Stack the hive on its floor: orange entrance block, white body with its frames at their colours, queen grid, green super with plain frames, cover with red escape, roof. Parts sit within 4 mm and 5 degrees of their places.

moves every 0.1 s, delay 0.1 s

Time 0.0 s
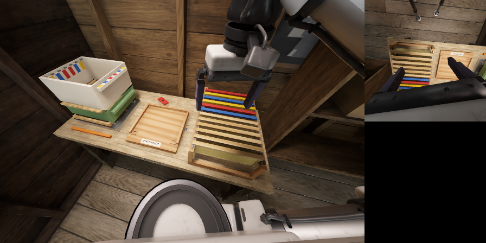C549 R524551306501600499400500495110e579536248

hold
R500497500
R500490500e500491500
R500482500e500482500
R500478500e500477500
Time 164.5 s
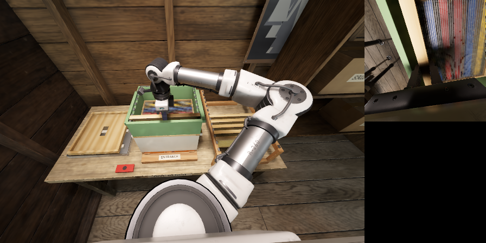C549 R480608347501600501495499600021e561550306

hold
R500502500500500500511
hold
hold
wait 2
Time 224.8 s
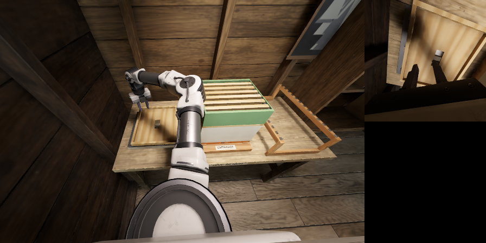C549 R439637394501600502586498552035e507561336

R474527496500519500500
R475528496500519500500
R475528496500519500500
R477526496501519500500
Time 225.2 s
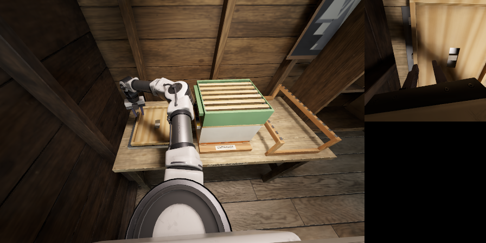C549 R428648393501600502596499526035e498568337

R481522497501516500500
R485516498500511500500
R492509498500506500500
hold
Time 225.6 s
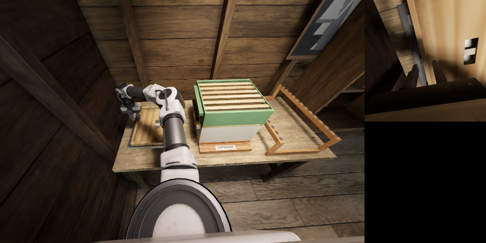C549 R421656392501600502600499506035e489574337

hold
hold
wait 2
R500510497
R500520494
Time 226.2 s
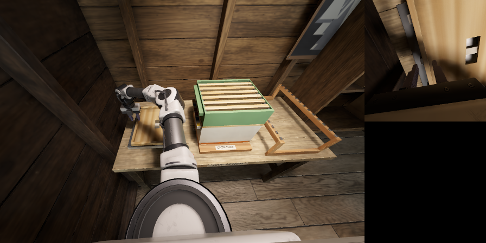C549 R421656391501600502600499505035e489574337

R501525494
R501522497
R500514499
hold
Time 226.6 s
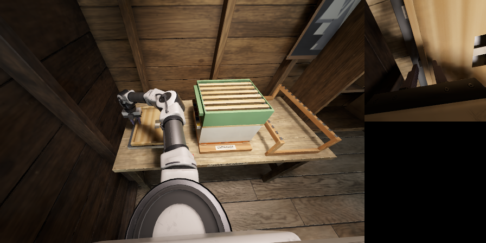C549 R421665390501600502600499506035e489578337

R500500500
R501500500500500500465
hold
hold
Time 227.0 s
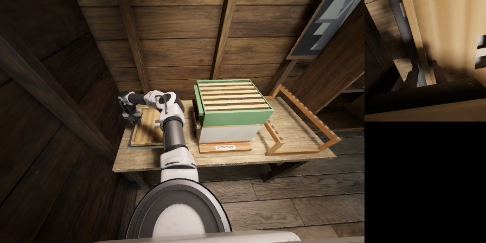C549 R421667390501600502600499506035e489579337

hold
hold
hold
hold
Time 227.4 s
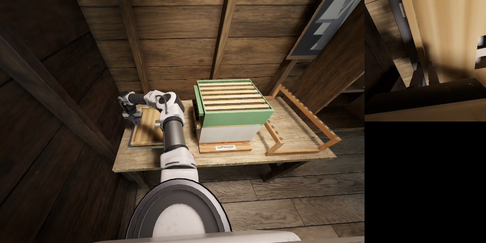C549 R421667390501600502600499506014e489579337

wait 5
R500486500
R500470500
R502453501
R501443499
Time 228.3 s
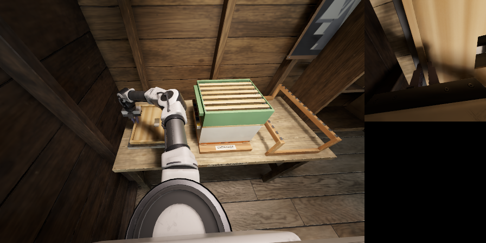C549 R421659389499600502600501506014e491576337

R501440499
R500442500500500499500
R501453500
R501465500
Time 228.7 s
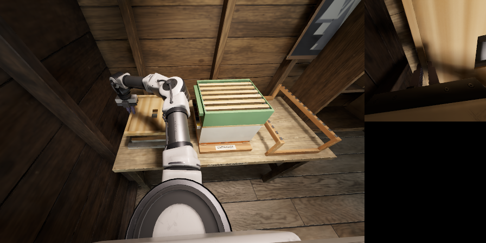C549 R421636389499600502600501505014e494563336

R500481500
R500492500
hold
R501499500500500497500
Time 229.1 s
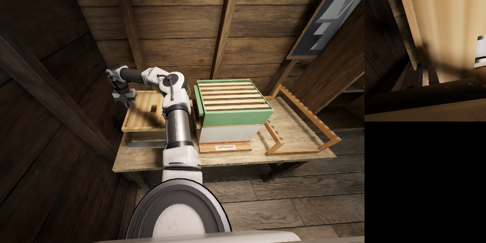C549 R421629389499600502600501505014e494559335

R501499500
R500499500500500497500
hold
hold
